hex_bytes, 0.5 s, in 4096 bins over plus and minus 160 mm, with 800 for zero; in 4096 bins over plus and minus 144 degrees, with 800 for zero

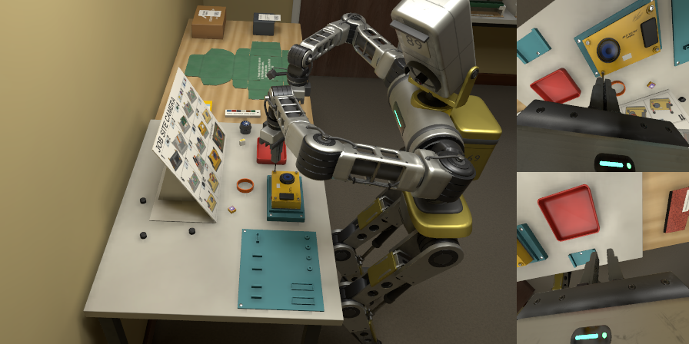R 149 819 1214, 0 100 0, 2 0 100, 16. L 84 826 990, 0 100 0, -63 0 -77, 2. Base. Camera 942, 3 67 74, 100 -4 0

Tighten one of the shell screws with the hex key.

800800800800800800DAB7FE8017B47FF8024A0FFF800800800
